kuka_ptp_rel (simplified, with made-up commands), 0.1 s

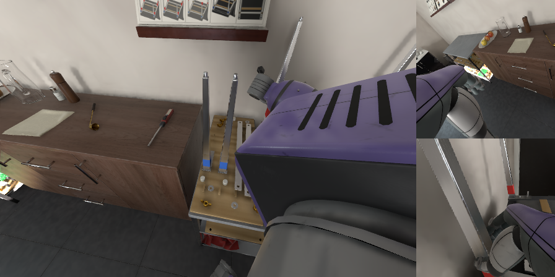R joints -5 64 39 104 16 -106 150, 292 -696 176, 34 -58 -74, -86 -51 0, 21, tips 15 28 124, 24 64 125, 7 64 126, -10 43 56. L joints 28 125 36 76 118 -89 8, 435 407 580, 0 0 -100, -100 0 0, 96, tips 15 12 123, 21 -106 124, 4 -106 125, -13 -107 122. Torso joints 382. Base. Head -50 45. Camera 154 -63 521, 45 -54 -71, -77 -64 0

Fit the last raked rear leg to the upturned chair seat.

R: PTP_REL {A1 0.10, A2 -0.08, A3 -0.40, A4 -0.30, A5 -0.11, A6 0.37, A7 0.19}
R: GRIP(6.3)
